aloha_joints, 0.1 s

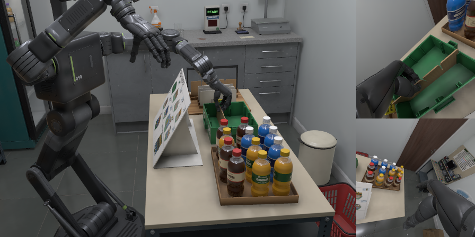R joints 113 40 -72 76 -102 96 -146, 552 -249 459, 0 0 -100, 100 0 0, 96, tips 15 -12 123, 21 106 124, 4 106 125, -13 107 122, -28 104 102. L joints 88 42 -100 81 61 -65 70, 598 271 93, -9 -5 -99, -92 -37 11, 0, tips 16 -37 125, 22 -53 126, 4 -51 126, -13 -49 122, -27 -49 109. Torso joints 366. Base. Camera 1062 -1092 731, -41 81 -43, 90 43 -4
[1.544, 0.730, -1.737, 1.409, 1.066, -1.143, 1.225, 0.00, 0.016, -0.037, 0.125, 0.022, -0.053, 0.126, 0.004, -0.051, 0.126, -0.013, -0.049, 0.122, -0.027, -0.049, 0.109, 1.981, 0.691, -1.263, 1.324, -1.787, 1.668, -2.546, 1.00, 0.015, -0.012, 0.123, 0.021, 0.106, 0.124, 0.004, 0.106, 0.125, -0.013, 0.107, 0.122, -0.028, 0.104, 0.102, 0.366, 0.000, 0.000, 0.000]

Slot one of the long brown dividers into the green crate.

[1.557, 0.733, -1.730, 1.415, 1.077, -1.160, 1.217, 0.04, 0.016, -0.035, 0.125, 0.021, -0.054, 0.125, 0.004, -0.054, 0.126, -0.013, -0.052, 0.122, -0.027, -0.052, 0.109, 1.981, 0.692, -1.263, 1.324, -1.787, 1.668, -2.546, 1.00, 0.015, -0.012, 0.123, 0.021, 0.106, 0.124, 0.004, 0.106, 0.125, -0.013, 0.107, 0.122, -0.028, 0.104, 0.102, 0.366, 0.000, 0.000, 0.000]
